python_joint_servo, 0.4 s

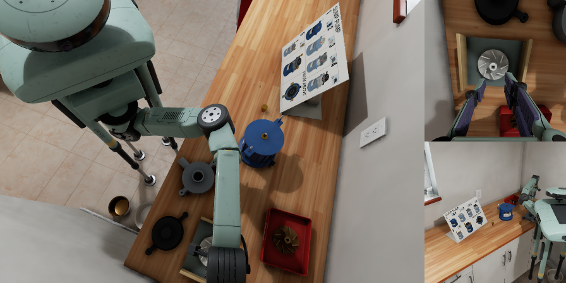R joints -51 113 80 81 69 102 104, 768 67 114, 0 1 -100, -67 75 0, 38. Torso joints 619. Base. Camera 698 66 798, -34 23 -91, 51 86 2
arm.servo_j([-0.892, 1.966, 1.399, 1.418, 1.205, 1.787, 1.814])
arm.gripper.move(0.038)
torso.move(0.619)
base.move(0.000, 0.000, 0.000)

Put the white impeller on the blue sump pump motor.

arm.servo_j([-0.891, 1.941, 1.397, 1.502, 1.210, 1.753, 1.801])
